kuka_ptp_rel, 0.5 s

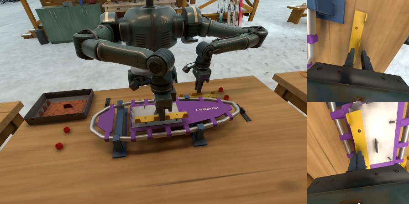R joints 97 9 -95 65 -82 89 145, 542 -17 118, 0 1 -100, -100 0 0, 2. L joints 76 63 -86 139 80 -90 -15, 298 210 44, 0 0 -100, -100 1 0, 20. Torso joints 340. Base. Camera 917 -69 501, -77 5 -64, 10 99 -4

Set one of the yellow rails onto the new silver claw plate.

R: PTP_REL {A1 -0.87, A2 0.05, A3 -0.44, A4 0.28, A5 -0.54, A6 -0.91, A7 0.19}
R: GRIP(0.4)
L: PTP_REL {A1 -1.53, A2 -0.10, A3 -0.94, A4 -0.43, A5 -2.17, A6 1.05, A7 0.31}
